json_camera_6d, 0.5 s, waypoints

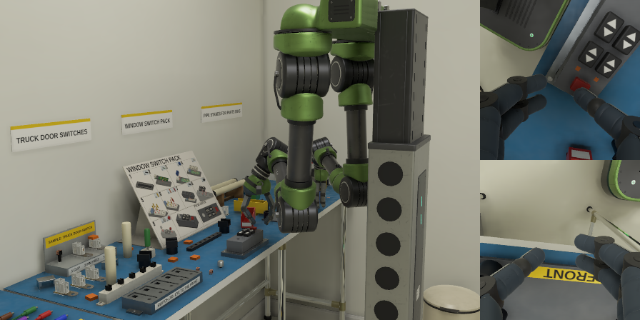R 323 166 2090, 1 99 16, -27 15 -95, 30, tips 0 -24 145, 12 23 147, -12 23 147. L 66 198 1745, 8 99 12, -100 7 6, 27, tips 0 23 145, 12 -22 147, -12 -21 146. Base. Camera 545, -1 -99 -16
{"right": {"position": [0.323, 0.166, 2.090], "rotation": [0.963, 0.033, -0.268, -0.270, 0.154, -0.951], "gripper": 0.030, "thumb": [0.000, -0.024, 0.145], "index": [0.012, 0.023, 0.147], "middle": [-0.012, 0.023, 0.147]}, "left": {"position": [0.066, 0.198, 1.745], "rotation": [-0.053, 0.129, -0.990, -0.995, 0.072, 0.062], "gripper": 0.027, "thumb": [0.000, 0.023, 0.145], "index": [0.012, -0.022, 0.147], "middle": [-0.012, -0.021, 0.146]}, "base": [0.000, 0.000, 0.000]}

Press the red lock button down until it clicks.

{"right": {"position": [0.323, 0.166, 2.090], "rotation": [0.963, 0.033, -0.268, -0.270, 0.154, -0.950], "gripper": 0.031, "thumb": [0.000, -0.024, 0.145], "index": [0.012, 0.022, 0.147], "middle": [-0.012, 0.023, 0.147]}, "left": {"position": [0.065, 0.213, 1.747], "rotation": [-0.053, 0.129, -0.990, -0.995, 0.072, 0.063], "gripper": 0.027, "thumb": [0.000, 0.023, 0.145], "index": [0.012, -0.021, 0.147], "middle": [-0.012, -0.020, 0.146]}, "base": [0.000, 0.000, 0.000]}
